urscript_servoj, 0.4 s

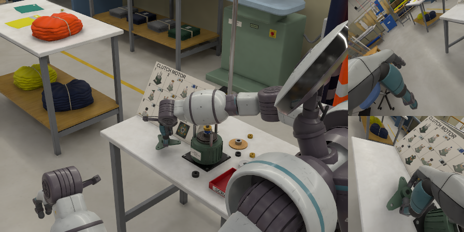R joints 98 29 -91 58 44 -72 89, 958 -296 810, -2 0 -100, 68 -73 -1, 19, tips 24 31 133, 25 85 135, 9 55 79. L joints 40 39 11 121 41 -99 11, 635 436 1001, 0 0 -100, -100 0 0, 119, tips 21 13 152, 30 -130 154, 6 -130 154. Torso joints 468. Base. Camera -319 856 1924, 63 -60 -49, -69 -73 0
servoj([1.7098, 0.5049, -1.5802, 1.0201, 0.7712, -1.2513, 1.5484]) # right
rq_move(215) # right
set_thumb([0.024, 0.031, 0.133]) # right
set_index([0.025, 0.085, 0.135]) # right
set_middle([0.009, 0.055, 0.079]) # right
servoj([0.6918, 0.6821, 0.1960, 2.1037, 0.7130, -1.7257, 0.1931]) # left
rq_move(0) # left
set_thumb([0.021, 0.013, 0.152]) # left
set_index([0.030, -0.130, 0.154]) # left
set_middle([0.006, -0.130, 0.154]) # left
set_torso([0.468])
set_base([0.000, 0.000, 0.0000])

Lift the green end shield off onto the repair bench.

servoj([1.6603, 0.4570, -1.5833, 0.9349, 0.7398, -1.2246, 1.6012]) # right
rq_move(248) # right
set_thumb([0.025, 0.044, 0.128]) # right
set_index([0.028, 0.072, 0.130]) # right
servoj([0.6890, 0.6812, 0.1969, 2.1025, 0.7131, -1.7236, 0.1921]) # left
set_base([0.000, 0.000, -0.0003])
